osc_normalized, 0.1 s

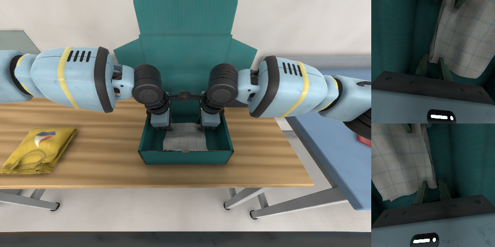R 535 -58 30, 23 14 -96, 97 1 24, 26. L 533 60 26, 21 -15 -97, -98 -1 -22, 26. Base. Head 0 50. Camera 222 0 402, 64 0 -77, 0 -100 0

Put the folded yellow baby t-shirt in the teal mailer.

[0.022, -0.001, 0.001, 0.001, -0.039, 0.001, 0.43, 0.020, 0.000, 0.006, 0.000, -0.038, 0.000, 0.44, 0.000, 0.000, 0.000, 0.000, 0.000]
